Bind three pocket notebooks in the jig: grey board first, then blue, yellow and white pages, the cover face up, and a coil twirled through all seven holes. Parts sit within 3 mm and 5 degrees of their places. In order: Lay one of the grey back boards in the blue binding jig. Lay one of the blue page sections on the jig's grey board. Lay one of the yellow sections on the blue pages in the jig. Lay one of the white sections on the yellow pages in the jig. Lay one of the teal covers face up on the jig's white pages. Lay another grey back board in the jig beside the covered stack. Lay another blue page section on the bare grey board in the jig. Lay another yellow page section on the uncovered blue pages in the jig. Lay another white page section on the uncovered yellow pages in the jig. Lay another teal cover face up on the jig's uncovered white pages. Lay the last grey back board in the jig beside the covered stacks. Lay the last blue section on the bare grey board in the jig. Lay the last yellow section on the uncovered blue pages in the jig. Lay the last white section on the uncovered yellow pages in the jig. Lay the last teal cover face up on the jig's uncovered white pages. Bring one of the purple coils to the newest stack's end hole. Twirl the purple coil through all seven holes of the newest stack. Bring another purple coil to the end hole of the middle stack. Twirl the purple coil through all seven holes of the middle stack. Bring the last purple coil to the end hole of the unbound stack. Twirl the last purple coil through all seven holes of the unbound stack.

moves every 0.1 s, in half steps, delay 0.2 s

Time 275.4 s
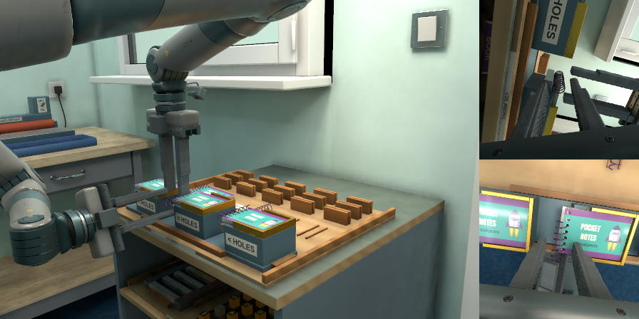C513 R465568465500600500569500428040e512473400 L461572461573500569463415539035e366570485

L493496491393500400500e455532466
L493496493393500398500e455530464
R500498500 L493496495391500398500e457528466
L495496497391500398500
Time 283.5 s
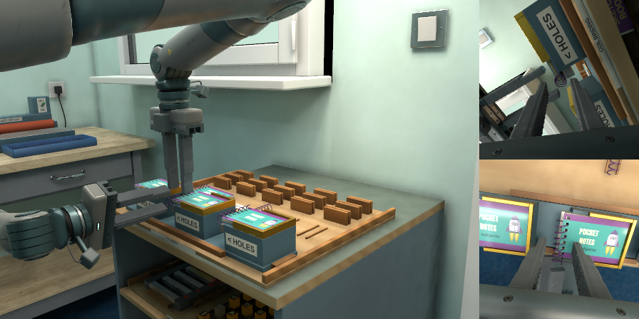C513 R467568466500600500569500427040e512473400 L459571462573501569488599511035e346582468

L500510498386498395500e467520454
L499510496386500395500e471518454
L501508494386500393500e473520451
L503506494386500393500e476520447
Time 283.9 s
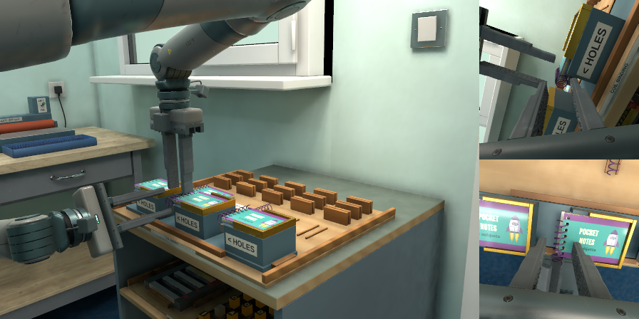C513 R467568466500600500569500427040e512473400 L459573462572501569544577453035e340586461

L505506491384500393500
L507504491384500393500e482518442
L507502489384500395500e484518442
L507500489386500395500e488516443
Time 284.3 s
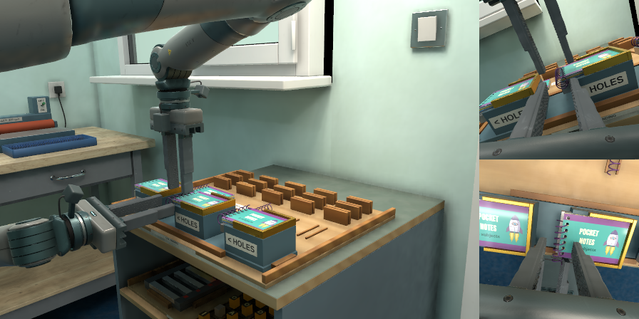C513 R467568466500600500569500427040e512473400 L460574461573500569569500427035e336589451

L507498491386500395500e489516439
L507494491386500393500e491516437
L505492491386500393500e491514437
L503490492386500393500e493514434
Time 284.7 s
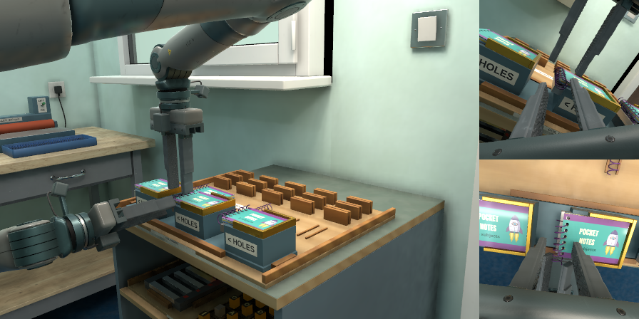C513 R467568466500600500569500427040e512473400 L461574460573500568545424452035e334592442

L501492494407500414500e495510448
L501494496442500445500e497506466
hold
L500498498491500491500
